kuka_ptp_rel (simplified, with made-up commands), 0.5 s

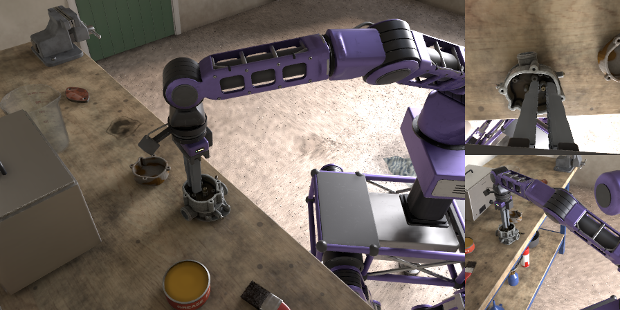R joints -40 61 -39 45 33 82 156, 623 290 964, 0 -2 -100, 60 -80 1, 10. Torso joints 91. Camera 490 824 1548, 7 -73 -68, -100 -10 0

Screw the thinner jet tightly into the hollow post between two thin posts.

PTP_REL {A1 3.17, A2 -2.07, A3 9.80, A4 0.45, A5 -8.49, A6 -1.97, A7 -54.31}
